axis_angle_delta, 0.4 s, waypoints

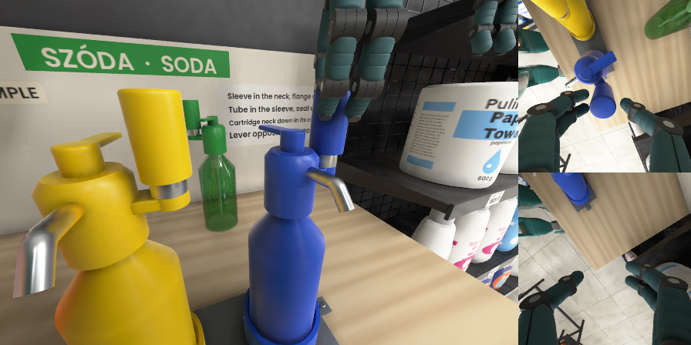R 426 -280 366, 0 1 -100, 98 -18 0, 59, tips 0 -39 145, 12 38 147, -12 37 147. L 392 -73 299, 0 1 -100, 100 -10 0, 44, tips 0 31 146, 12 -30 146, -12 -30 147. Base. Camera 201 -1 300, 93 -1 -37, -1 -100 0

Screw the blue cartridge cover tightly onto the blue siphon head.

right position: 0.0 0.0 0.0; gripper: 6.0; thumb: 0.0 0.0 0.0; index: 0.0 -0.1 0.0; middle: 0.0 0.0 0.0
left position: -0.1 0.1 0.0; rotation: 0.00 0.00 1.00 46.1; gripper: 3.1; thumb: 0.0 -0.5 0.0; index: 0.0 0.8 0.1; middle: 0.0 0.5 0.0
base: 0.0 0.0 0.0
